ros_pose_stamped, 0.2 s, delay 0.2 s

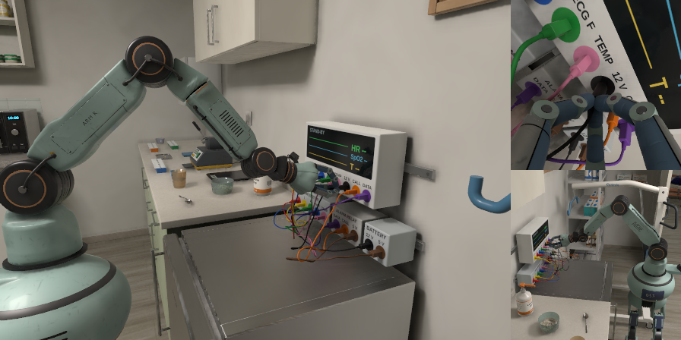R -116 -736 210, -1 -93 -36, -86 -17 48, 1, tips 0 -10 147, 5 3 144, -9 4 146. Base. Camera -850 -195 483, 90 -36 -24, -37 -93 0
pose: {position: {x: -0.1157, y: -0.7356, z: 0.2104}, orientation: {x: 0.713, y: -0.413, z: 0.276, w: 0.495}}
gripper: {position: 0.0011}
thumb: {thumb_x: 0.0000, thumb_y: -0.0101, thumb_z: 0.1468}
index: {index_x: 0.0052, index_y: 0.0032, index_z: 0.1445}
middle: {middle_x: -0.0087, middle_y: 0.0039, middle_z: 0.1464}
base: {forward: 0.0000, left: 0.0000, turn_left: 0.000}

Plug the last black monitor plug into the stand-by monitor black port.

pose: {position: {x: -0.1155, y: -0.7423, z: 0.2096}, orientation: {x: 0.713, y: -0.412, z: 0.277, w: 0.496}}
gripper: {position: 0.0000}
thumb: {thumb_x: 0.0000, thumb_y: -0.0056, thumb_z: 0.1446}
index: {index_x: 0.0043, index_y: 0.0019, index_z: 0.1444}
middle: {middle_x: -0.0024, middle_y: 0.0013, middle_z: 0.1438}
base: {forward: 0.0000, left: -0.0002, turn_left: 0.000}
